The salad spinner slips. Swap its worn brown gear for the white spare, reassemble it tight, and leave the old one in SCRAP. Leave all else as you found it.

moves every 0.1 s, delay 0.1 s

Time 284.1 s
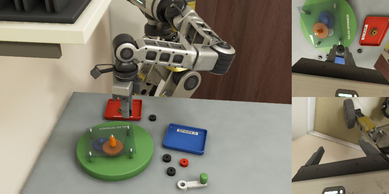C535 R481769635500600500546500411110e520656654 L490644433500600500523500597024e557604453

L500521500
L500524500
L500519500
L499512500
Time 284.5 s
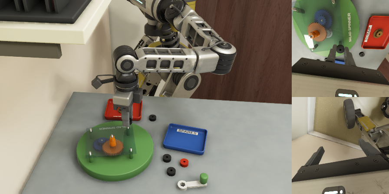C535 R481769635500600500546500411110e520656654 L490653433500600500523500597024e559604454

L500507501
L500505500
hold
hold
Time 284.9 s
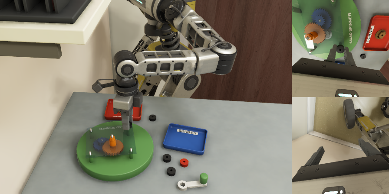C535 R481769635500600500546500411110e520656654 L490654433500600500523500597024e559605454

L500502500500524500500
L500502500500548500500
L500502500500557500500
L500502500500558500500
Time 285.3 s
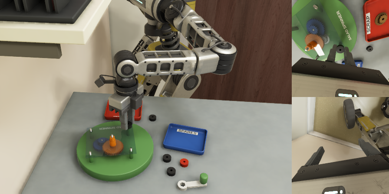C535 R481769635500600500546500411110e520656654 L490654433500600500579500561024e559604454

L500502499500558500500
L500502499500558500500
L500502499500558500500
L499502499500559500500
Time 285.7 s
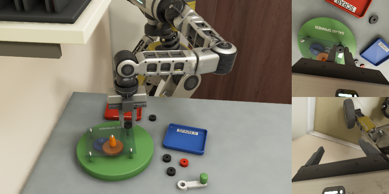C535 R481769635500600500546500411110e520656654 L490654433500600500598500479024e559604454

L499502499500559500500
L499502499500558500500
L499502499500558500500
L499502499500558500500
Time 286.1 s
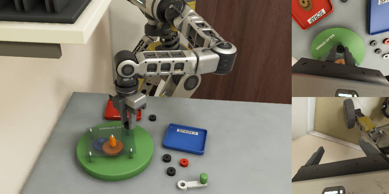C535 R481769635500600500546500411110e520656654 L490654433500600500556500417024e559604454

L499502500500558500500
L499502500500559500500
L498502500500559500500
L498502500500558500500
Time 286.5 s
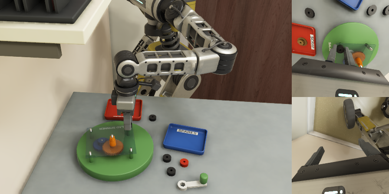C535 R481769635500600500546500411110e520656654 L490654433500600500462500407024e559604454

L499502500500558500500
L499502501500559500500
L499502501500559500500
L499502501501558500500
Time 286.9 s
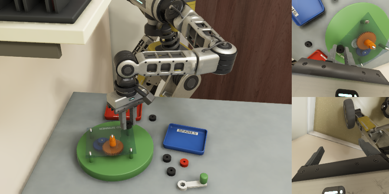C535 R481769635500600500546500411110e520656654 L490654433500600500409500459024e559604454

L499502501501558500500
L499502501500559500500
L500502501500559500500
L500502501501554500500
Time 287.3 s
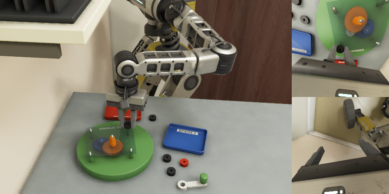C535 R481769635500600500546500411110e520656654 L490654433500600500415500553024e559605454

L500502501501534500500
L500502501500513500500
hold
hold
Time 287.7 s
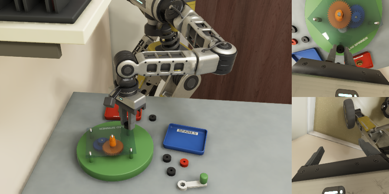C535 R481769635500600500546500411110e520656654 L490654433500600500427500569024e559605454

L500500500
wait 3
L500500500500500500510
L500500500500500500509
hold
hold
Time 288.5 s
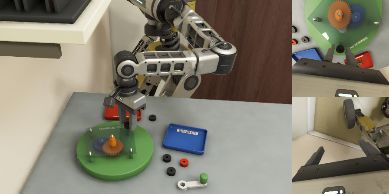C535 R481769635500600500546500411110e520656654 L490654433500600500427500569033e559605454

L500500500500491500500
L500500500501469500500
L500501501501450500500
L500501501500443500500
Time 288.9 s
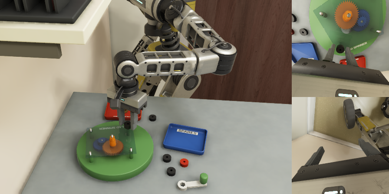C535 R481769635500600500546500411110e520656654 L490654433500600501406500533033e559605454

L500500500500443500500
L501500500500443500500
L501500500500442500500
L500500500500442500500
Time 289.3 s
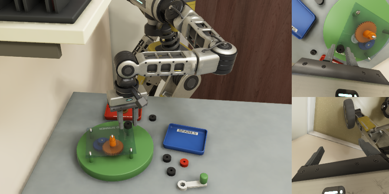C535 R481769635500600500546500411110e520656654 L490654433500600500420500440033e559605454

L500500500500443500500
L500500500500443500500
L500500500500442500500
L500500500501442500500
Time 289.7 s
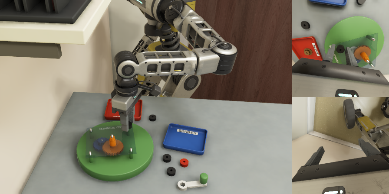C535 R481769635500600500546500411110e520656654 L490654433500600500484500401033e559605454

L500500500501442500500
L500500500500443500500
L500500500500443499500
L500500500500442499500
